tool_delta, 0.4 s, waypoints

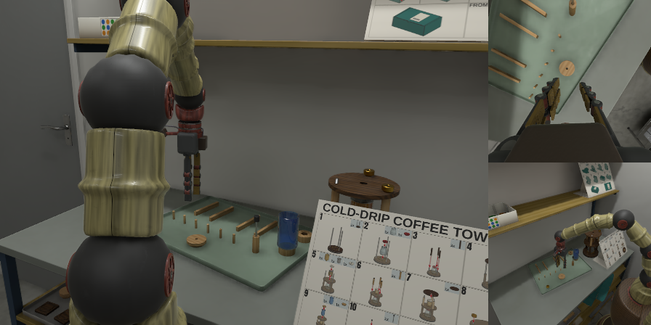R -147 397 1049, -1 100 0, -9 0 -100, 44. Base. Camera 1397, 1 28 96, 100 -2 0

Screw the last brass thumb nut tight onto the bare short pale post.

R375445591500501451500 B500500500
